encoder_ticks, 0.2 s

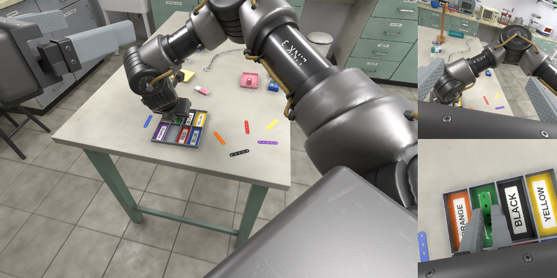R joints 106 17 -129 94 -73 -15 33, 623 -290 18, 37 -40 -84, -73 -68 0, 12. L joints 97 18 -51 135 -62 -32 -39, 408 -86 415, 40 -91 -11, -91 -41 7, 110. Torso joints 620. Camera 113 -46 514, 54 -39 -74, -59 -81 0
3252,2245,583,3118,1221,1874,2419,12,3156,2248,1467,3585,1346,1681,1599,110,620

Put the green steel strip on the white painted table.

3232,2175,537,3145,1159,1780,2548,0,3155,2247,1467,3582,1347,1682,1597,110,619
